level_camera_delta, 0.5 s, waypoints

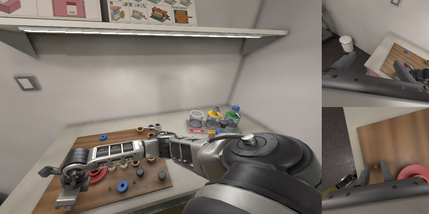R -326 486 180, -38 92 -10, -24 0 97, 31. L -470 202 2, -49 54 68, 81 -1 59, 110. Base. Head -48 29. Camera 1371, 0 48 88, 100 0 0

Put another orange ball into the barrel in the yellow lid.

R500485501500502500469 B500500500
